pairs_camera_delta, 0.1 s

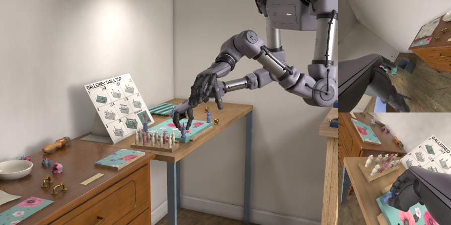R 65 69 2029, -1 97 26, -100 0 -5, 15, tips 15 30 125, 21 59 126, 5 60 126, -12 43 56, -28 40 51. L 118 -27 1369, -3 99 -13, 77 11 62, 96, tips 15 12 123, 26 -105 124, 5 -106 125, -16 -106 122, -40 -102 103. Base. Camera 604, -1 -97 -23

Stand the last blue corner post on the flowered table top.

R: position x=+0 y=+1 z=+0 grip=+1 thumb thumb_x=+0 thumb_y=+0 thumb_z=+0 index index_x=+0 index_y=+1 index_z=+0 middle middle_x=+0 middle_y=+1 middle_z=+0 ring ring_x=+0 ring_y=+0 ring_z=+0 little little_x=+0 little_y=+0 little_z=+0 | L: position x=+0 y=+0 z=+0 | base forward=+0 left=+0 turn_left=+0.0
